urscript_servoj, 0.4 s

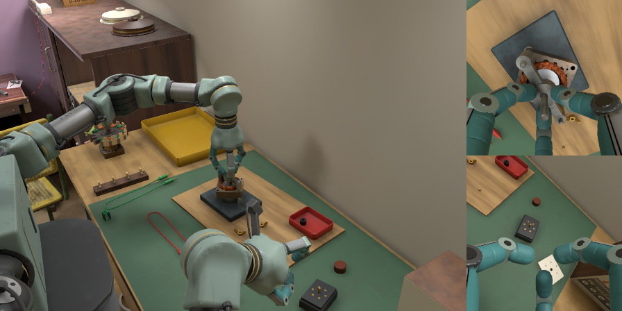R joints 60 63 -30 128 -137 95 -88, 515 -270 230, 72 34 -61, 42 -91 0, 24, tips 0 -20 133, 17 9 133, -17 10 133. L joints 102 29 -100 68 -113 109 18, 609 222 120, 1 0 -100, 96 27 1, 19, tips 0 17 146, 16 -9 146, -14 -9 146. Torso joints 258. Base. Camera 201 -777 804, 34 79 -51, 91 -41 -4
servoj([1.0512, 1.0944, -0.5244, 2.2352, -2.3861, 1.6514, -1.5427]) # right
rq_move(212) # right
set_thumb([0.000, -0.020, 0.133]) # right
set_index([0.017, 0.009, 0.133]) # right
set_middle([-0.017, 0.010, 0.133]) # right
servoj([1.7889, 0.5133, -1.7527, 1.1836, -1.9803, 1.8987, 0.3127]) # left
rq_move(222) # left
set_thumb([0.000, 0.017, 0.146]) # left
set_index([0.016, -0.009, 0.146]) # left
set_middle([-0.014, -0.009, 0.146]) # left
set_torso([0.258])
set_base([0.000, 0.000, 0.0000])

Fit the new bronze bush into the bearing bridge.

servoj([1.0580, 1.0852, -0.5340, 2.2228, -2.3912, 1.6550, -1.5492]) # right
set_index([0.018, 0.010, 0.133]) # right
set_middle([-0.018, 0.010, 0.133]) # right
servoj([1.7494, 0.5087, -1.7544, 1.1723, -1.9822, 1.8703, 0.3200]) # left
rq_move(224) # left
set_thumb([0.000, 0.017, 0.147]) # left
set_index([0.015, -0.009, 0.146]) # left
set_middle([-0.015, -0.009, 0.147]) # left
set_base([0.000, 0.000, -0.0001])
